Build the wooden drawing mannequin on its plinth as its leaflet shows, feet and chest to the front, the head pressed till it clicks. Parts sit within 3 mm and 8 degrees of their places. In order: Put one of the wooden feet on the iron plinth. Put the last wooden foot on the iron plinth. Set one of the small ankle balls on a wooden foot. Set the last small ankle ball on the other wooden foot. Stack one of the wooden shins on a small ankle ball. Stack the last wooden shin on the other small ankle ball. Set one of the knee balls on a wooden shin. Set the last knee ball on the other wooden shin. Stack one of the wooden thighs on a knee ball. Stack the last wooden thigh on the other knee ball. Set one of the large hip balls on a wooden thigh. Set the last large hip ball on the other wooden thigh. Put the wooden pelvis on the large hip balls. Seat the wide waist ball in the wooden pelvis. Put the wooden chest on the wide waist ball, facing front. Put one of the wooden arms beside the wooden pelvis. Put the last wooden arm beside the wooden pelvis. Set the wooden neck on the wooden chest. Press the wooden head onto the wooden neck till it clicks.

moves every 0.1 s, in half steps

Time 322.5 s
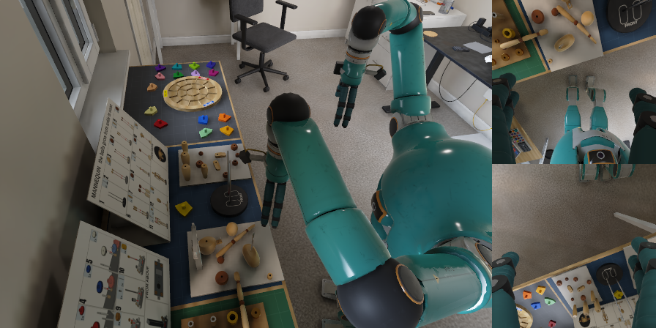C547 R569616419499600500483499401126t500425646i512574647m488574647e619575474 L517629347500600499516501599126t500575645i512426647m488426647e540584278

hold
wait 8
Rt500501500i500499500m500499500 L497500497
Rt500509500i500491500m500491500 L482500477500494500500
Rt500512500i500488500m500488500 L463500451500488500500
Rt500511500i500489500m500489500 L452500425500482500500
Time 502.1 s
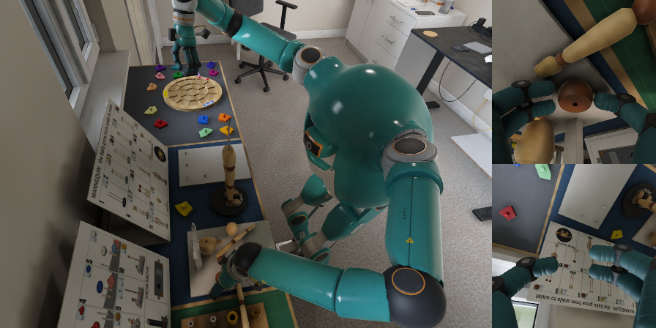C547 R451613453490598484560493420032t500475629i512524631m488523630e488599515 L486697324469593518451500413038t500529630i512473631m488474631e564609285

Lt500496499i500505500m500505500
Lt500497499i500505500m500505500
Lt500502500i500505500m500501500
Lt500501499i500501499m500501499
Lt500498498i500501498m500502498
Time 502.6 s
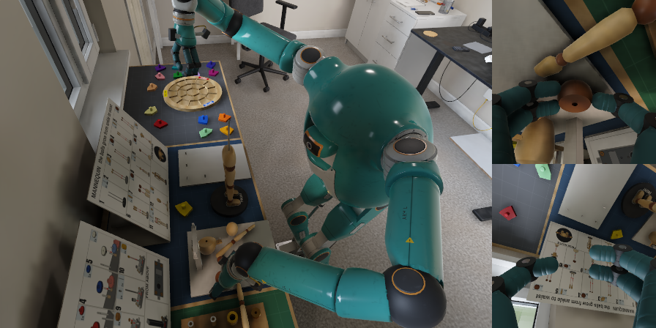C547 R451613453490598484560493420032t500475629i512524631m488523630e488599515 L486697324469593518451500413032t500527630i512478631m488478631e565609285

Lt500496498m500503499
Lt500496499i500502500
Li500503500m500503500
hold
Lt500496499m500504499
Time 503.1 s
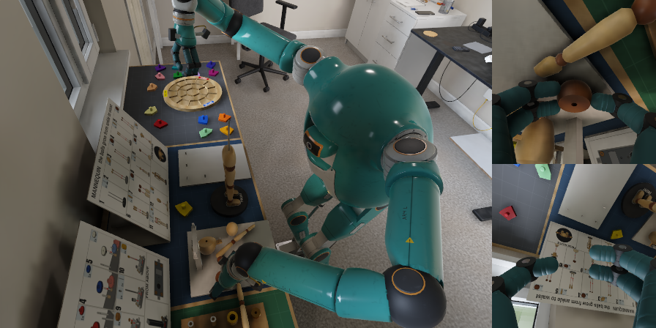C547 R451613453490598484560493420032t500475629i512524631m488523630e488599515 L486697324469593518451500413030t500525629i512478631m488478631e565609285

L498494501i500503499
L500482500
L500460506
L500436519e508464499
L501412535500502500500e507454502
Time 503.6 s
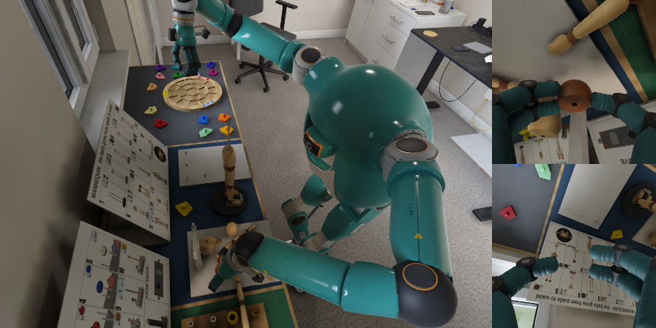C547 R451613453490598484560493420032t500475629i512524631m488523630e488599515 L486686327468593518450500413030t500525629i512479631m488478631e566605285

L502396552500504500500e504452505
L502386563500504500500e497450509
L502388569499506498500e485452513
L501388573499506498500e478454522
L502388575500506500500e477452525
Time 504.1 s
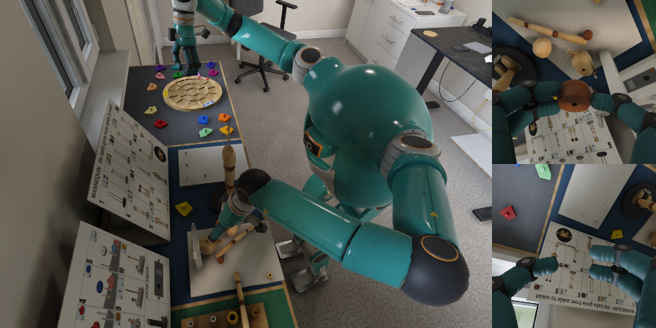C547 R451613453490598484560493420032t500475629i512524631m488523630e488599515 L487655346469593520446500416030t500525629i512479631m488479631e564592289

L504392577500508500500e473454528
L503394579501508497500e467454534
L501394580501506497500e461452542
L502394582500506500500m500505498e464450545
L503394585500506500500e464448552
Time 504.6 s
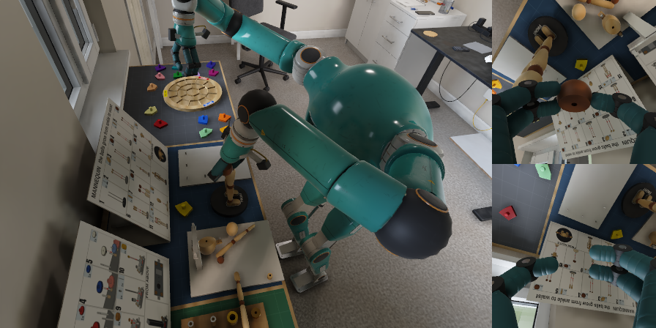C547 R451613453490598484560493420032t500475629i512524631m488523630e488599515 L488625369471593522441500419030t500525629i512479631m488479631e555578299

L504400587499506498500e463446561
L503406585500506500500
L502420582502504499500
L502442571502504499500
L502466558
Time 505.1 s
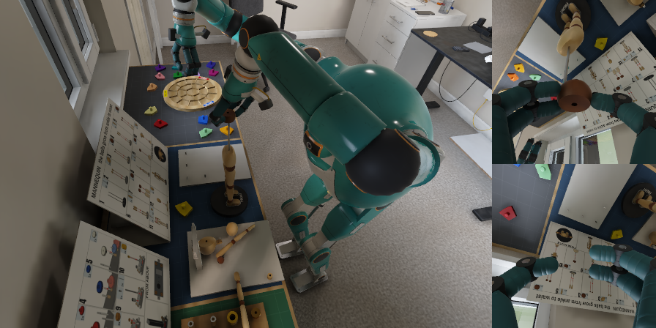C547 R451613453490598484560493420032t500475629i512524631m488523630e488599515 L489604391473593523437501422030t500525629i512479631m488479631e546566315

L501484540
hold
hold
hold
hold
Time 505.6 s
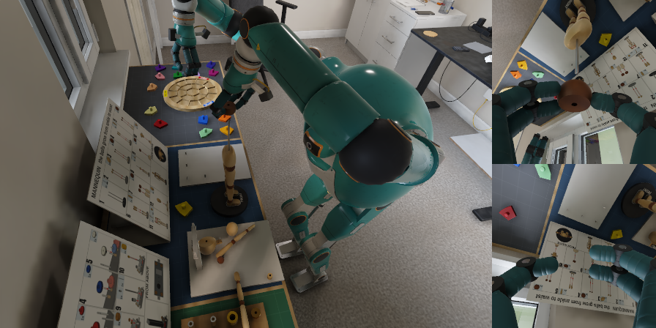C547 R451613453490598484560493420032t500475629i512524631m488523630e488599515 L489603394473593524437501422030t500525629i512479631m488479631e544564319

L499510498501500502500e505498496
L499520498501500504500
L499522498
L499522498501500502500
L499518498
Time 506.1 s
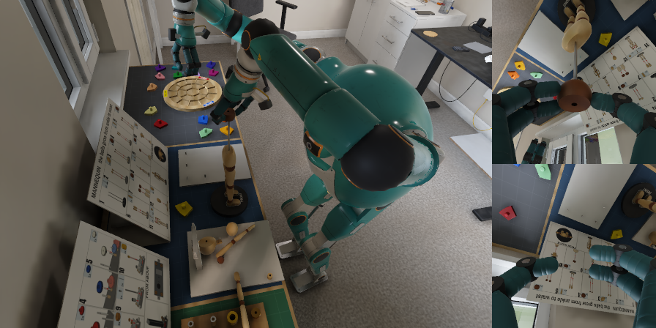C547 R451613453490598484560493420032t500475629i512524631m488523630e488599515 L488608394471592524437500422030t500525629i512479631m488479631e544566317

L500514500
L500512500
L500512500
hold
hold
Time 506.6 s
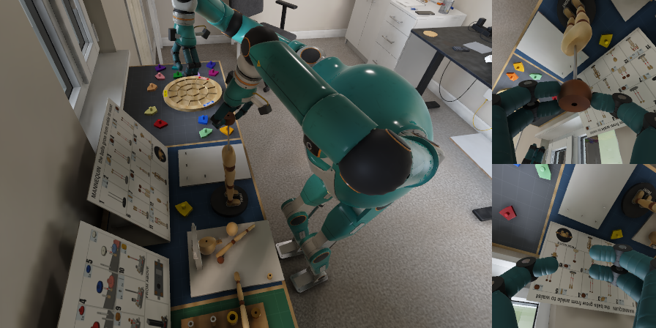C547 R451613453490598484560493420032t500475629i512524631m488523630e488599515 L488610394471592524437500422030t500525629i512479631m488479631e544567316

L500500500
hold
L500504500
L500516500
L500534500
L500556500e495516491
L500572500e492520490
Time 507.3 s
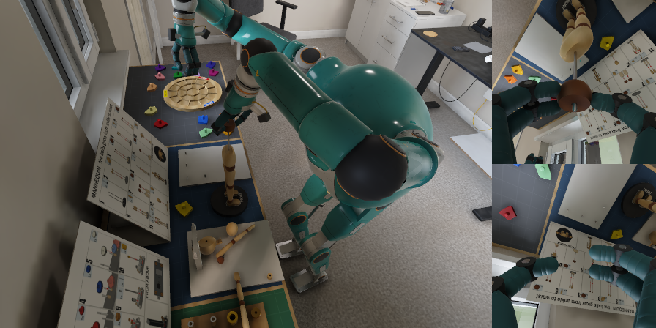C547 R451613453490598484560493420032t500475629i512524631m488523630e488599515 L488618394471593524437500422030t500525629i512479631m488479631e543569315

L500576500e489526491
L500572500e487526494
L500558500
L500534500
L502522499
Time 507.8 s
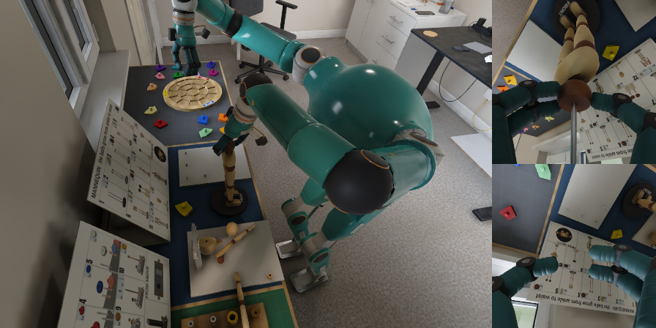C547 R451613453490598484560493420032t500475629i512524631m488523630e488599515 L488635394471593524437500422030t500525629i512479631m488479631e540576313

L500510500
L500504500
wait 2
Lt500498500i500502500m500503499
Lt500500501i500501500m500501500
Lt500502500i500498500m500498500
Lt500503500i500497500m500497500
Lt500504500i500495500m500496500
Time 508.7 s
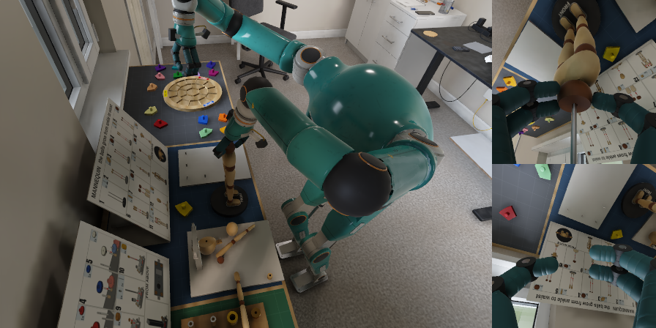C547 R451613453490598484560493420032t500475629i512524631m488523630e488599515 L488636393471593524437500422033t500527630i512477631m488477631e540576313

Lt500504500m500496500
Lt500501500i500496500m500496500
hold
hold
hold
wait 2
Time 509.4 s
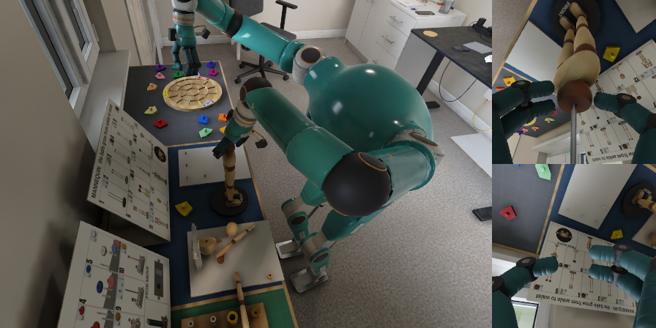C547 R451613453490598484560493420032t500475629i512524631m488523630e488599515 L488636394471593524437500422041t500530630i512472631m488472631e540576313

L513486470500498500500t500505501i500495501m500494501
L524476437499492498500
L506492403499472496500t500504501e555496450
L480522382496452495500m500498501e547504457
L462554390496440493500
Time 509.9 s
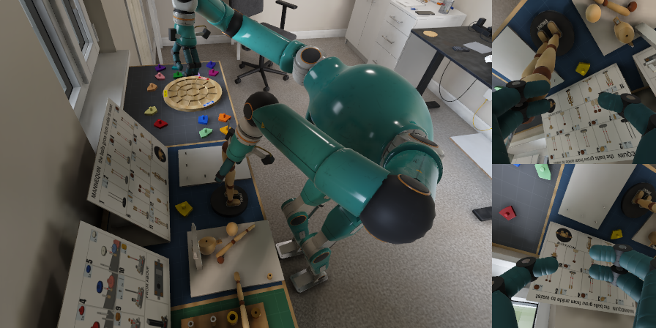C547 R451613453490598484560493420032t500475629i512524631m488523630e488599515 L488637370468594515460501408050t500534631i512468632m488467632e550576303

L454582406495434491500
L455598420495432491500
L460608431497432491500e467536509
L464616442499434492500e460544513
L467616452500444494500e462552513
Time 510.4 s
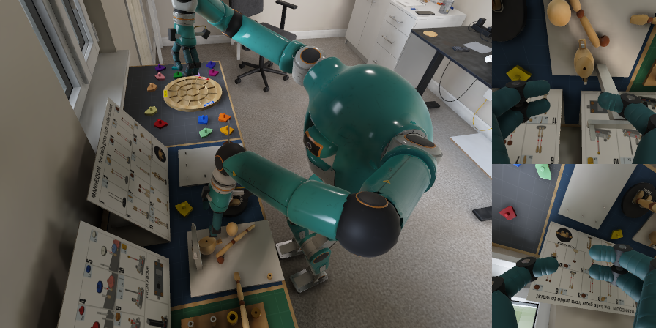C547 R451613453490598484560493420032t500475629i512524631m488523630e488599515 L477666350475597495522501403050t500534631i512467632m488467632e544587303

L478602465499462496500
L487580479499480498500
L495544491500492500500
L497512499
hold
L501500502
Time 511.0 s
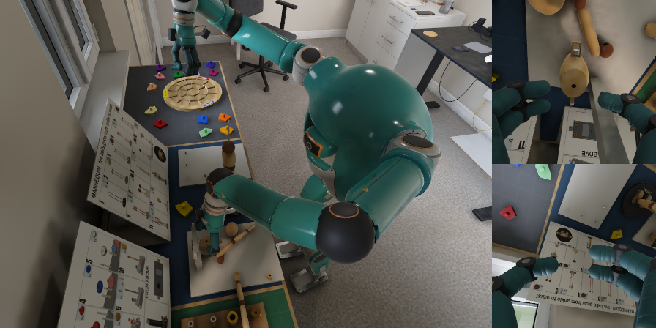C547 R451613453490598484560493420032t500475629i512524631m488523630e488599515 L474681346478597491536500407050t500534631i512467632m488467632e539596305

L501502502
L501510502
L501522502500502500500
L501530502
L500532500500502500500
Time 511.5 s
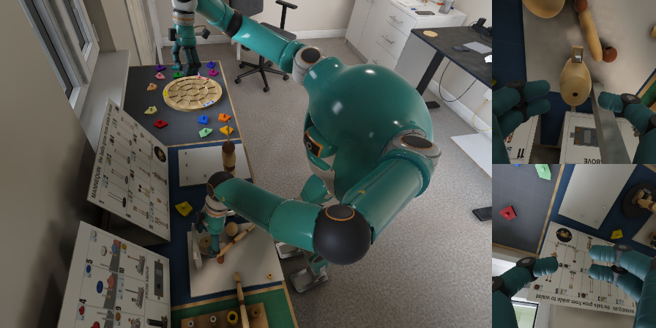C547 R451613453490598484560493420032t500475629i512524631m488523630e488599515 L474685346478597492535500406050t500534631i512467632m488467632e538598305

L500524500
L500512500
L500508500
L500508500
hold
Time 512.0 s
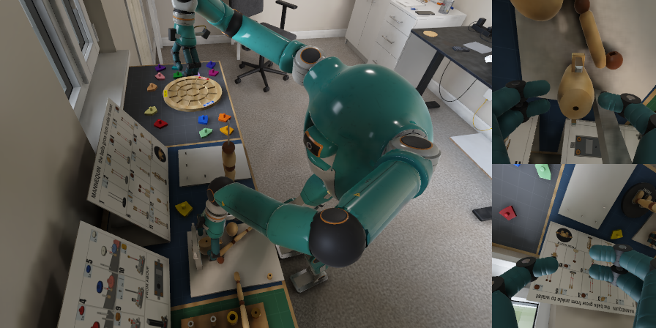C547 R451613453490598484560493420032t500475629i512524631m488523630e488599515 L474689346477597492534500406050t500534631i512467632m488467632e537601305

hold
hold
Lt500495498i500505499m500505498
hold
Li500504499
Lt500496500i500506500m500505500
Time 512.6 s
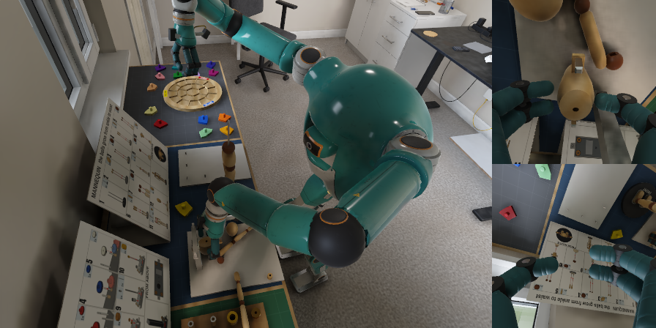C547 R451613453490598484560493420032t500475629i512524631m488523630e488599515 L474689346477597492534500406041t500530629i512472631m488471631e537601305

Lt500493500i500505500m500505500
Lt500494500i500505500m500505500
Li500505500m500505500
Lt500502499i500502499m500501499
Lt500499498i500503498m500502498
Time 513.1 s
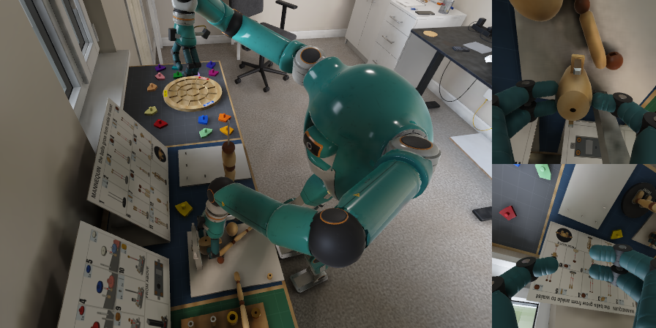C547 R451613453490598484560493420032t500475629i512524631m488523630e488599515 L474689346477597492534500406034t500527630i512476631m488475631e537601305

Lt500496498i500504498m500504498
Lt500495498
Lt500494498i500505498m500504499
Lm500504499
hold
Lt500494498
L500496500
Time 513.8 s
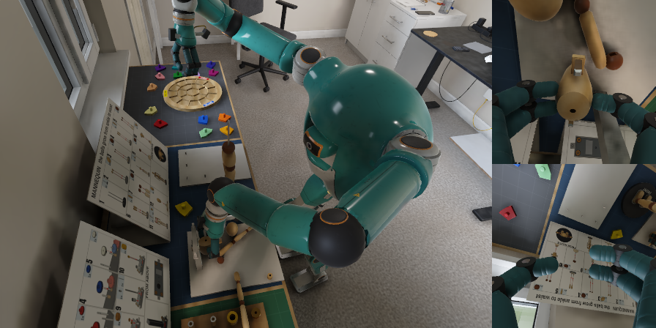C547 R451613453490598484560493420032t500475629i512524631m488523630e488599515 L474689346477597492534500406032t500526629i512477630m488476630e537601305

L500490500
L500480500e503482501
L500470500
L508452506500502500500
L526432515500506500500
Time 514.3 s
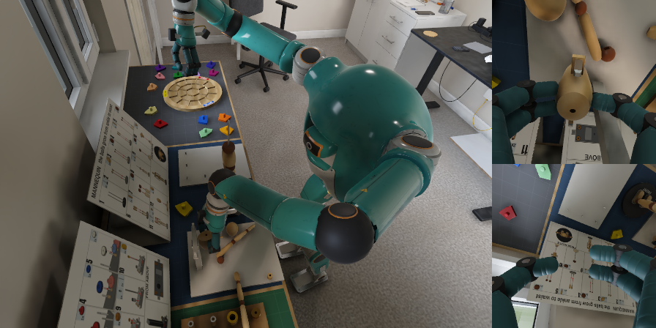C547 R451613453490598484560493420032t500475629i512524631m488523630e488599515 L475680347477597492533500406032t500526629i512477630m488476630e539596305

L547414527500518500500
L565402538500536500500e546442479
Re499504498 L574396545502552499500e554440480
L575396549502560499500e555444482
L571402550504564499500
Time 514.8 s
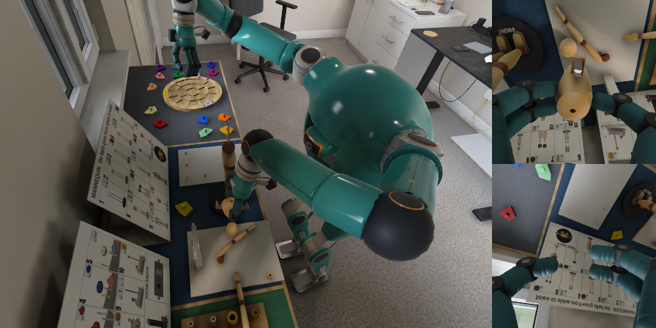C547 R451613453490598484560493420032t500475629i512524631m488523630e487599515 L494653359475597503491501400032t500526629i512477630m488476630e551581299

L563400551504568499500
L559404550503568497500
L552404550503566497500
L542400551503568497500e509468514
L531396555503568497500e495468523
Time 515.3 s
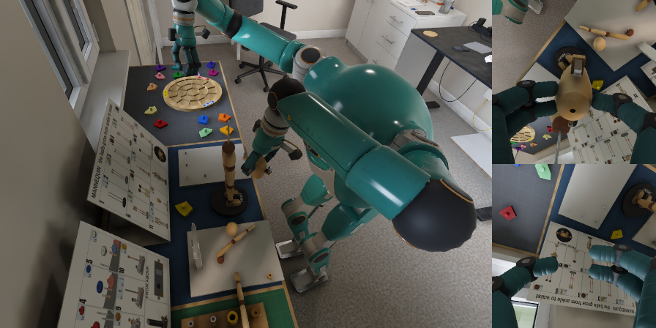C547 R451613453490598484560493420032t500475629i512524631m488523630e487599515 L509625373483597519433503425032t500525629i512477630m488476630e559573299

L514390561503566497500e474470536
L492384564503566497500e452472554
L464394563504560499500e438474569
L438416554502550499500e431484578
L433444547501534497500e437492576
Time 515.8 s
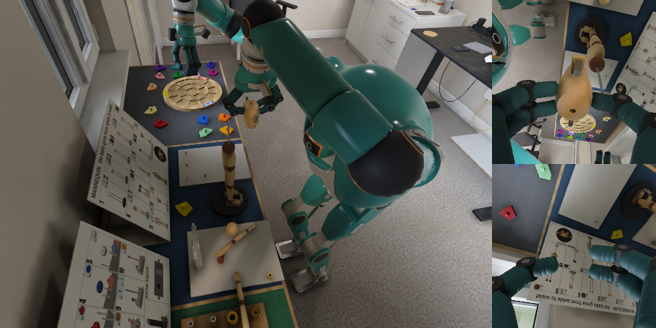C547 R451613453490598484560493420032t500475629i512524631m488523630e487599514 L501598389497596526404505471032t500526629i512477630m488476630e546566315

L449474542501518497500e453496562
L470492531501508502500e475496538
L487498513
hold
hold
